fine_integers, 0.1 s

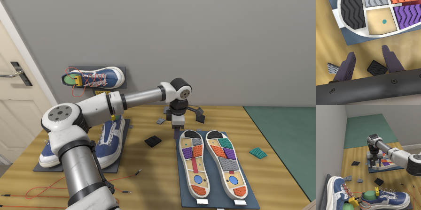R 611 -282 876, 0 0 -100, -90 43 0, 55. Base. Camera 249 -35 1368, 72 -32 -62, -40 -91 0
61092,-28226,87619,16772,-26527,46,5519,0,0,0

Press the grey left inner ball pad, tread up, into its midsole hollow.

66413,-28058,87419,15000,-27566,43,5519,-2,-13,-1
